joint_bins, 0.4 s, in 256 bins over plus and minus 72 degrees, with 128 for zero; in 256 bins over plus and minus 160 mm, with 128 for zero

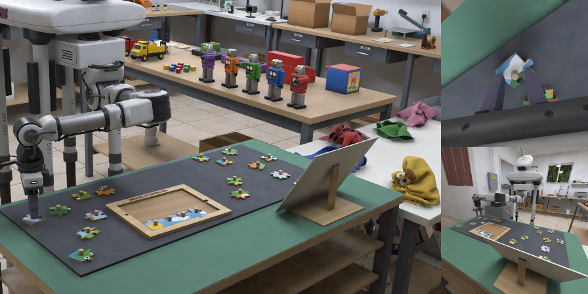R joints 12 98 93 102 83 86 6, 473 -451 38, 0 1 -100, -88 48 0, 30. Torso joints 618. Base. Camera 1732 -1289 750, -57 75 -33, 78 62 5

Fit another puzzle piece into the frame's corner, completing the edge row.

128 127 129 128 129 127 128 1 128 128 128 128
